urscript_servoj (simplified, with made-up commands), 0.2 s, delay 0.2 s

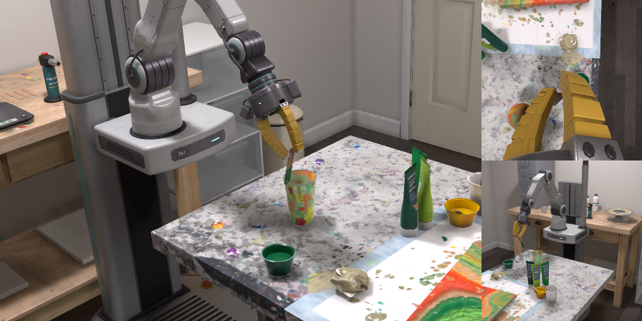R joints 1 26 110 11 -20, 580 -8 1009, 54 -1 -84, 27 -95 18, 17. Torso joints 496. Camera 1526 -959 1614, -69 59 -42, 67 74 -8
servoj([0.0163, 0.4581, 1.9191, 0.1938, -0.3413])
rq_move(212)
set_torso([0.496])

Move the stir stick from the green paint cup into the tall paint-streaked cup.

servoj([-0.1260, 0.3399, 2.2426, -0.1866, -0.4645])
rq_move(224)
